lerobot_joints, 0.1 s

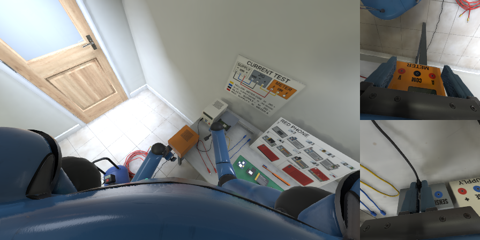R joints -6 6 83 -15 -74 46, 532 -222 48, 28 -22 -93, 61 79 0, 10. L joints -19 -22 114 5 -77 -20, 330 109 64, 20 -16 -97, 62 78 0, 94. Torso joints 795. Base. Camera 99 9 906, 52 6 -85, 12 -99 0
{"right_j1.pos": -6.1, "right_j2.pos": 5.8, "right_j3.pos": 82.8, "right_j4.pos": -14.8, "right_j5.pos": -73.5, "right_j6.pos": 46.1, "right_grip.pos": 11, "left_j1.pos": -19.1, "left_j2.pos": -22.1, "left_j3.pos": 113.6, "left_j4.pos": 5.2, "left_j5.pos": -77.4, "left_j6.pos": -19.9, "left_grip.pos": 100, "t1.pos": 795.1, "forward.pos": 0.0, "left.pos": 0.0, "turn_left.pos": 0.0}

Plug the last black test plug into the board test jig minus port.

{"right_j1.pos": -6.0, "right_j2.pos": 6.6, "right_j3.pos": 81.8, "right_j4.pos": -14.9, "right_j5.pos": -73.4, "right_j6.pos": 46.7, "right_grip.pos": 0, "left_j1.pos": -19.1, "left_j2.pos": -22.2, "left_j3.pos": 113.6, "left_j4.pos": 5.2, "left_j5.pos": -77.3, "left_j6.pos": -19.9, "left_grip.pos": 100, "t1.pos": 795.1, "forward.pos": -0.2, "left.pos": 0.0, "turn_left.pos": 0.0}
